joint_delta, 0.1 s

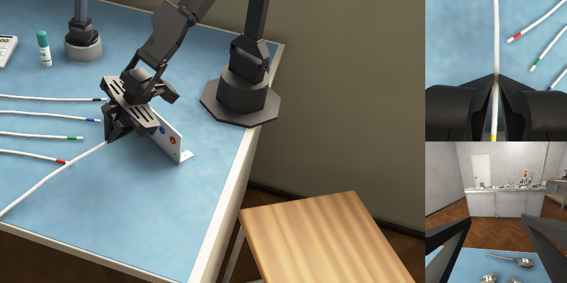R joints -7 -55 156 -53 -12 -130, 346 -471 1017, 100 4 -8, 5 -100 3, 66. L joints 31 1 126 22 35 161, 363 241 806, 19 -36 -91, -58 -80 19, 6. Camera 943 528 1407, -73 -10 -68, -23 97 10

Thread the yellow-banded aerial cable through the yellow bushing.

L500500500500500500494
